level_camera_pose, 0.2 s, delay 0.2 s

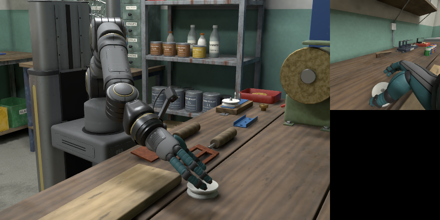R 66 273 631, 77 63 -8, -2 -10 -100, 68, tips 13 -1 104, 18 80 105, 4 80 105. Base. Camera 312, 0 25 97, 100 0 0
R517568408577563492498490400068t500500500i500500500m500500500 B500500500

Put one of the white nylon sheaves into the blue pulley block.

Rm500501500
